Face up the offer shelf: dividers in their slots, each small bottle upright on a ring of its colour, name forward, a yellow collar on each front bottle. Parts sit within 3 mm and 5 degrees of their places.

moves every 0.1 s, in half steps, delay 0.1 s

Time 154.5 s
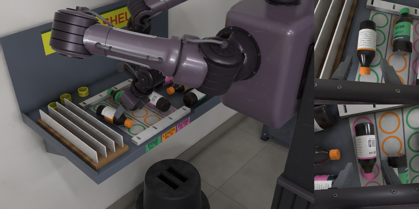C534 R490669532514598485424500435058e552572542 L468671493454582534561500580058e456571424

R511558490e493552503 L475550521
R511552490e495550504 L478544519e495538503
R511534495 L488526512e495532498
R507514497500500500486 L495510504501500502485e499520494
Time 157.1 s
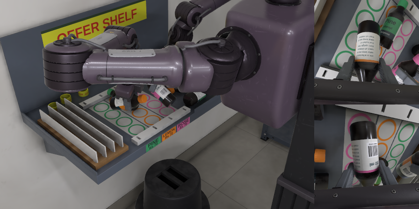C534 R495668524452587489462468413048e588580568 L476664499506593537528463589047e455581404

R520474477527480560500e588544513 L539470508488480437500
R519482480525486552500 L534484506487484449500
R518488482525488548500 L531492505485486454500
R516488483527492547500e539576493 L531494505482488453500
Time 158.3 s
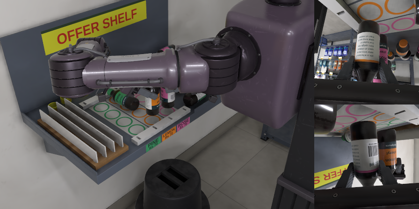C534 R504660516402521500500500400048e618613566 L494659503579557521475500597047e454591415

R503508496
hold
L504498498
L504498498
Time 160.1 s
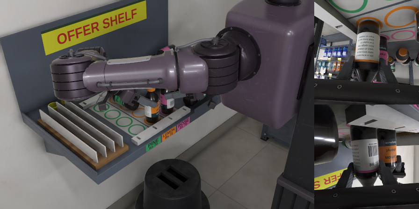C534 R503666515402521500500500400048e616617565 L494667502579557521474500597047e454594417

L501500497
hold
R502500499
hold
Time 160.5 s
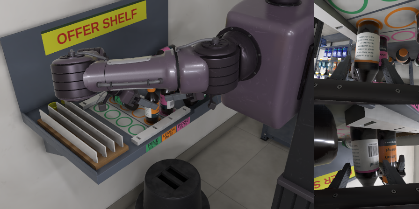C534 R503666515402521500500500400066e616618565 L494667502579557521474500597065e454594417

hold
hold
R513498498 L496492497
R523494498e525498497 L486486493
R541490498e544494495 L471476490501502502500
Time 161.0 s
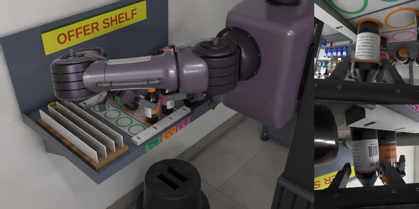C534 R504666515402521500500500400066e616617565 L493666502579557521474500597065e454594417

R552486497505498497500e554482497 L461470488503504505500
R541480498520492491500 L463478487509510518500
R521472499535486481500 L469488486515518531500
R507452497546478476500 L460492481517528541500
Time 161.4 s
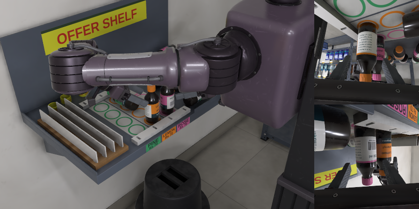C534 R513663515403524499502507400066e627613564 L485661500576562520478496597065e454588416

R500434496553472472490 L449492476518534547460
R493428499551470473500 L448492474516534548460
R484432503546470476500e479416517 L450492473514532542460e507454501
R475438508542470476500 L452492474509532538500
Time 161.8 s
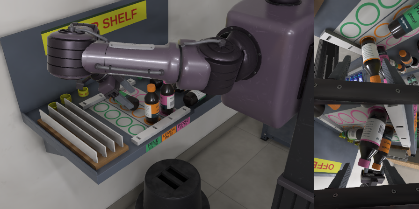C534 R513650515410544494526540412066e633598566 L475660495556582514505479598065e455578414

R461446516545464474500 L445490473508538540500
R441452526552456471500 L434488467505546548460
R430466529555448467500e380408500 L427484464503550552474
R427486528553442468500e380422486 L427484464499552549500
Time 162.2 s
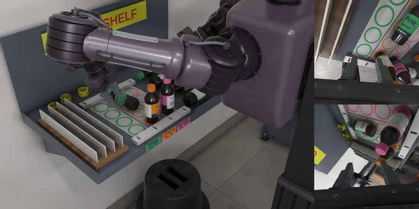C534 R503637519423563489556559442056e617579570 L462658489530595507541481589030e456569414

R426508526548436470500e382442476 L443486469495544540500
R429530527542432471500 L467490482495526527500
R430554529538430473500 L486494493497512512500
R428580530533428476500 L496496497
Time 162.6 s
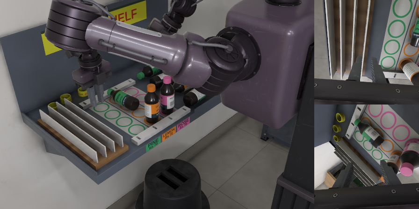C534 R486639525447583485584554500056e591565565 L449655483502600500569499572018e459562413

R430592529526428476500
R437590526521432479500e367522417 L504500498500500500500
R450574521516444483500
R468546515509462491500
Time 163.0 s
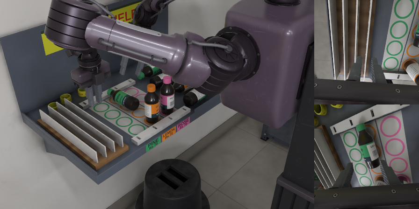C534 R470658531474595481577532555056e562566550 L448655483500600499571500571018e459562413

R486524509505480496500
R498508505502492499500
hold
L503498501
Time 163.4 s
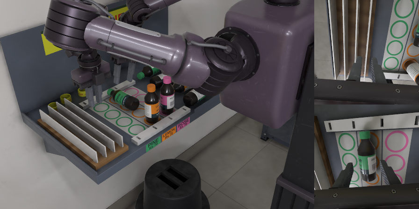C534 R465665533483597481566526570056e551570542 L448655483500600499571500570018e459562413

hold
R502502499 L500502500
R503510496 L499510503
R503522492 L496524506
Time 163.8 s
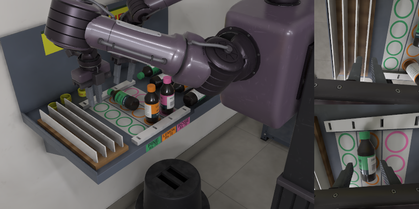C534 R465665533482597481566526570056e551571541 L448655483500600499571500571018e459562413

R504540485 L489544514
R503554479 L483560519
R504556476 L480566523e489542536
R504546480 L483564519e490546534
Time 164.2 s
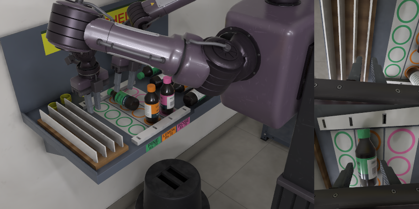C534 R465674530482597481566526570056e549576541 L445665486500600499571500571018e457566419

R506528488 L487552515e492544530
R505510496 L493534512e494536520
R505502497 L498516505
hold
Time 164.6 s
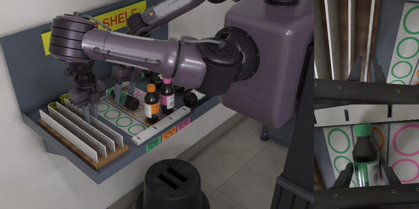C534 R465681527482597481566526570056e548580540 L441677489501600499571500570018e455575424

hold
R504498500500500500488 L502498499501500502482
hold
hold
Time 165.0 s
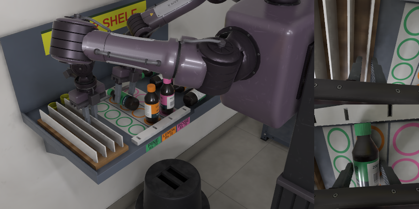C534 R465681527482597481566526570056e548580540 L441677490500600500571500570018e455576424

R502500499
L504498500
hold
R504500500500500500492
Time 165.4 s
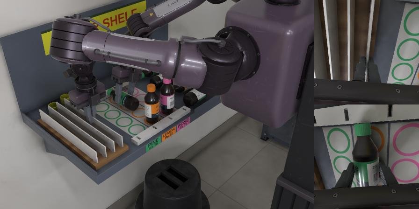C534 R465681527482597481566526570049e548580540 L441677490500600500571500570003e455575424

hold
hold
R507488501 L502490499
R508478503 L502480499
R507470506501500502500 L504474500
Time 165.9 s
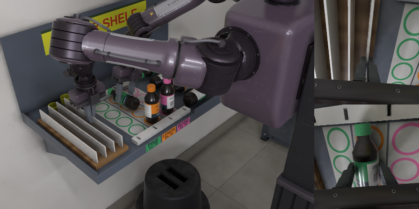C534 R465680528483597481566526570048e548580540 L441676490500600500571500571003e455575424

R514468507498496505500 L509468505500500500500
R527468516495486518500 L525454519
R542468524492474535500 L544438537
R559462536491462551500 L561422553
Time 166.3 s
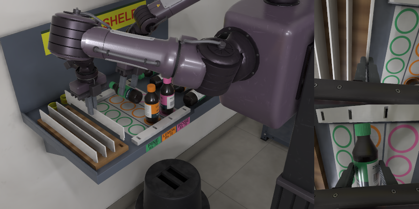C534 R469674530475594478558533575048e554575546 L444668492500600500571500571003e456572424

R572454539493456561500 L571412561e522454551
R577450541497456568500e651504570 L577408565e536434561
R579448540501458572500e654526553 L575408564e546428564
R576446539508462576500e662560538 L575410564e555430565
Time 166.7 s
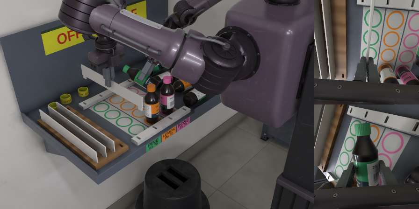C534 R484664539444573462510552585048e586573566 L459649507500600499571501570003e461561433

R578448543511468579500e659580517 L576414566e560440565
R580448548515474579500e642574496 L576436566e560456565
R580446548518480580500e616562483 L573460565e559472567
R577448545519488577500 L572482563e552490568
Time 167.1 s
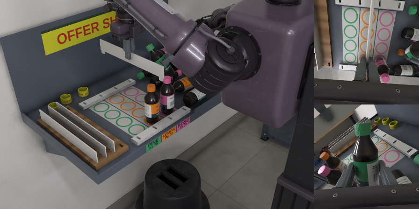C534 R502653549421536451463535586048e621586570 L476633522500600499571501571003e473548446

R573452541519494573500 L572496563e548506568
R551464529514496553500 L565510558e543516566
R529478515510498531500 L556522548e536522558
R510488502504500513500 L534544530e519532544
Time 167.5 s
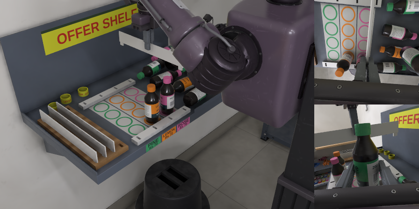C534 R516644558414503450450503586048e636594565 L492633536500600499571501571003e484547460

L516568510e500540529
R497496495 L504580500e489546523
L500582496e483554521
L500584496
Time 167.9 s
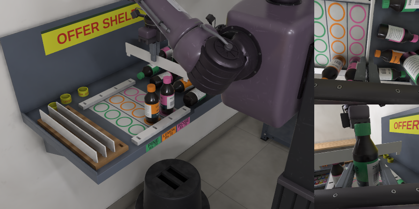C534 R516643558414501450450500586048e637595565 L495649539500600499571501571003e485555467

L500584496
L501582497
L501574497
L500552496
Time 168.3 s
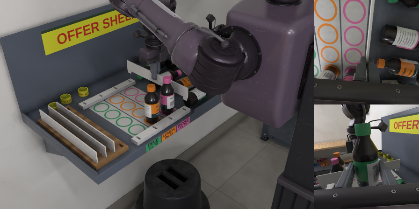C534 R516643558413501450450500587048e637595565 L495668539500600499571501571003e483566471

L500528496
L500510496
L500500496
hold
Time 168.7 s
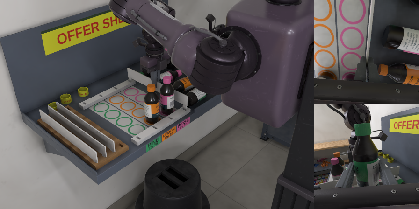C534 R516643558414501450450500586048e637595565 L495674539500600499571501571003e482571472

hold
hold
hold
R500496496 L500498496
R499496494 L497498495
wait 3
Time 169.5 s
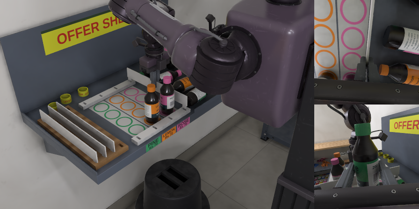C534 R516643557414501450450500586048e637595565 L494674539500600499571501571003e482571472

L501500497
L501504497
L500510496
L500516496
L500516496
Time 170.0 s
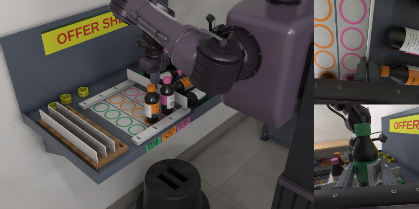C534 R516643557414501450450500586048e637595565 L495675539500600499571501571003e482572472

L501512497
L501506497
hold
hold
L500502496
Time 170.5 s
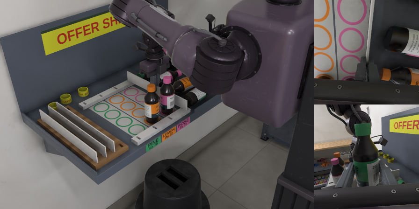C534 R516643557414501450450500586048e637595565 L494678539500600500571501571003e482574473

hold
hold
L500502496500500500515
hold
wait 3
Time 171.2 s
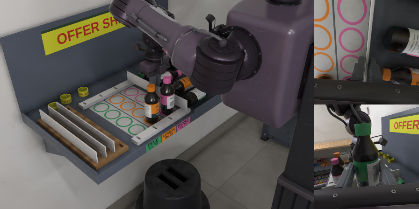C534 R516643557414501450450500586048e637595565 L494678539500600499571501571017e482574473

hold
R500496496 L503492496
L501482497
L500458496
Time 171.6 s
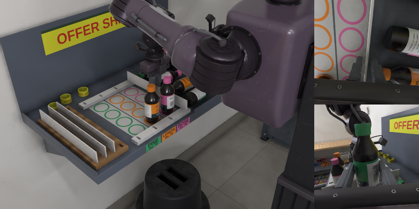C534 R516643557414501450450500586048e637595565 L495677539500600499571501571018e482574473

L497428495
L486412480e494446474
L469414457e478444455
L446434433e463454436
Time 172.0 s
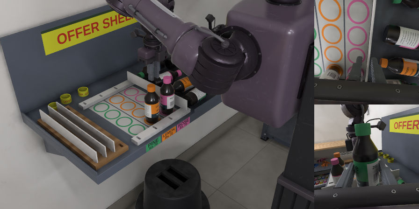C534 R516643557414501450450500586048e637595565 L492662536499600500571501571018e481565469

L428466415e449472420
L420488403e449484416
L419496399e454490413
L420498401e462494412
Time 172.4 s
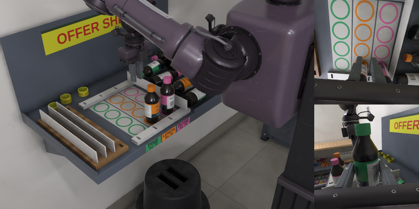C534 R516643557414501450450500586048e637595565 L476655518500600500571500571018e470557451

L420498401e469496413
L420498401e468512409
L420498401e472522409
L420500401
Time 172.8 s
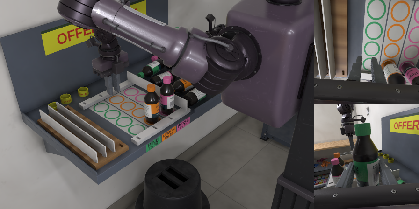C534 R516643557413501450450500587048e637595565 L459655496500600500571500571018e462557429

L422500406
L440500425
L464498453
L485498478
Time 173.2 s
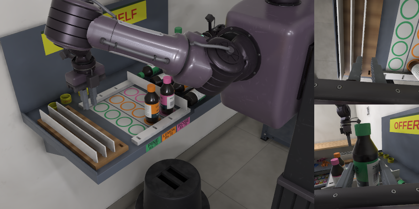C534 R516643557414501450450500586048e637595565 L444655478500600500571500571018e459561410

L497498493
hold
hold
hold
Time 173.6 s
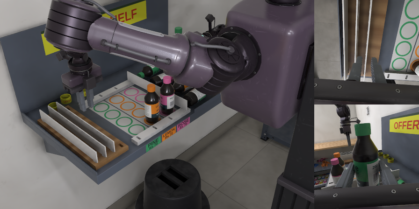C534 R516643557414501450450500586048e637595565 L442655477500600500571500571018e459561408

hold
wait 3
L501508502
L496520506
L490540511e488528526
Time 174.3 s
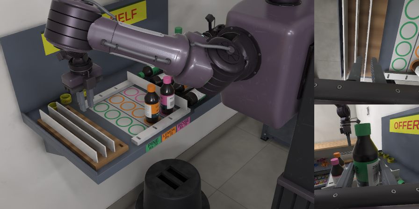C534 R516643557414501450450500586048e637595565 L442656477500600500571500571018e459561409

L484558517e482546533
L480566518e483550535
L480566518e487548533
L484556517e490544531
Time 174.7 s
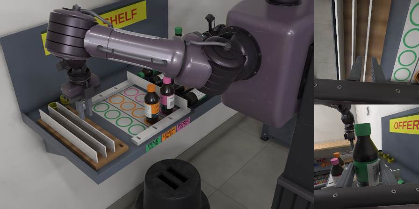C534 R516643557413501450450500587048e637595565 L439668481500600499571500571018e456569415

L488542512e494532525
L495522504
L500506500
hold
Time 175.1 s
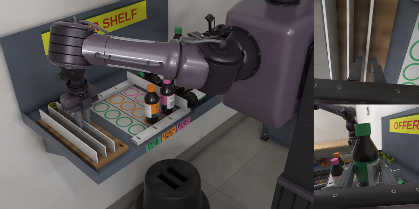C534 R516643557414501450450500586048e637595565 L436677484500600499571500571018e455576419

L501498497500500500482
hold
L499500498
hold
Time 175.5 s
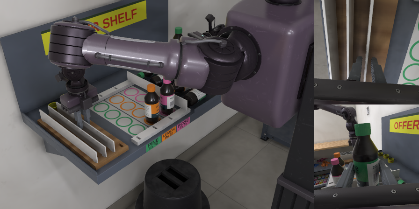C534 R516643557414501450450500586048e637595565 L436677484500600499571500571016e455576419

hold
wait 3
L502490499
L502480499
L502474499
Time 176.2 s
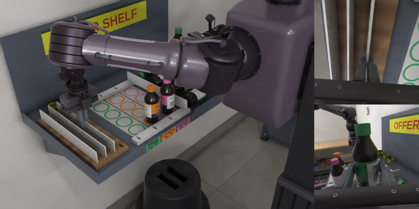C534 R516643557414501450450500586048e637595565 L436677484500600499571501571003e455576419

L507470501
L523460516
L541446534
L560432551
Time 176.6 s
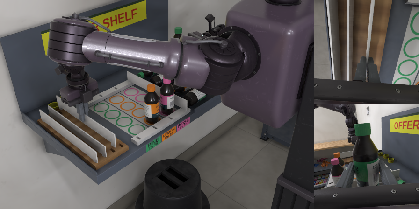C534 R516643557414501450450500586048e637595565 L437670486500600500571500571003e455573419

L573424560e515462550
L577420565e526444559
L578418567e535436565
L576420566e544432565
